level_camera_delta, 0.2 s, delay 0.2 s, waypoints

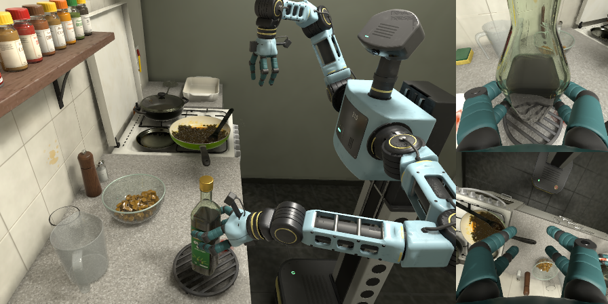R 130 322 1003, 1 100 0, 34 0 -94, 45, tips 18 -31 131, 19 30 131, -19 30 131, -19 -31 131. L -30 557 532, -79 50 36, 41 0 91, 54, tips 18 35 131, 19 -34 131, -19 -34 131, -19 36 131. Camera 713, 2 53 85, 100 -4 0

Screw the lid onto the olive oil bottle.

R500499501500500500501t500500500i500501500m500501500r500500500 L501502500500500500485t500467491i500549474m500550474r500450476
